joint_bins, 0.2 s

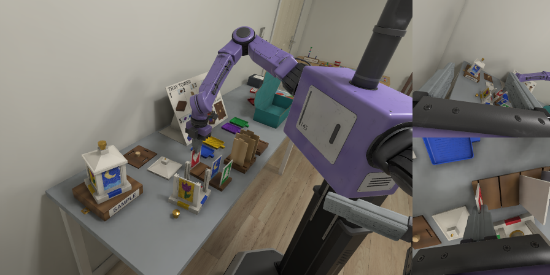R joints 126 59 27 120 -71 -64 23, 410 -293 106, 0 0 -100, -71 71 0, 3. L joints 135 119 72 117 122 70 -47, 425 392 477, 65 -74 -13, -66 -65 38, 94. Torso joints 820. Base. Camera 597 514 694, -22 -81 -53, -97 20 11

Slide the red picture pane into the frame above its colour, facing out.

146 135 131 134 146 107 122 0 128 128 128 128 128 128 128 255 128 128 128 128
